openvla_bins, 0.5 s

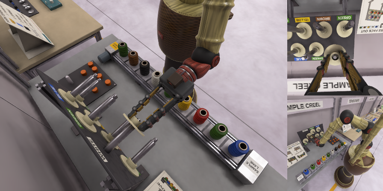R -11 67 477, -73 67 -13, 66 64 -39, 36. Base. Camera 820, -2 -50 -86

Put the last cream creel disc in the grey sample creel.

82 171 120 128 128 128 43 128 128 128
